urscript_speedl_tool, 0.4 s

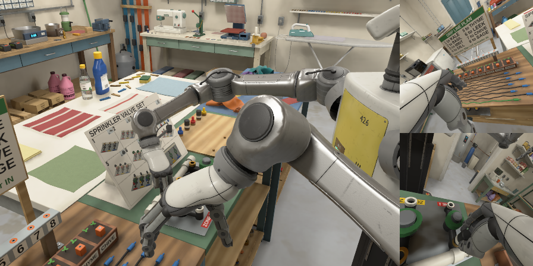R -114 641 842, 0 100 1, 47 1 -88, 18, tips 16 33 134, 26 67 135, 7 67 135, -12 46 60. L -14 388 382, 0 100 0, 100 0 4, 104, tips 9 10 133, 25 -112 135, 7 -113 135, -11 -113 131. Base. Camera 1567, 0 46 89, 100 -1 0

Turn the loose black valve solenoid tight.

speedl(in_tool([0.002, 0.000, 0.000, 0.00, 0.01, 0.82]), a=5) # right
rq_move(209) # right
set_thumb([-0.008, -0.071, 0.025]) # right
set_index([0.008, 0.034, 0.010]) # right
set_middle([0.001, 0.031, 0.012]) # right
set_ring([0.000, 0.000, 0.000]) # right
speedl(in_tool([0.001, 0.001, -0.001, 0.00, 0.00, 0.00]), a=5) # left
rq_move(0) # left
set_thumb([0.000, 0.000, 0.000]) # left
set_index([0.000, 0.000, 0.000]) # left
set_middle([0.000, 0.000, 0.000]) # left
set_ring([0.000, 0.000, 0.000]) # left
set_base([0.000, 0.000, 0.000])
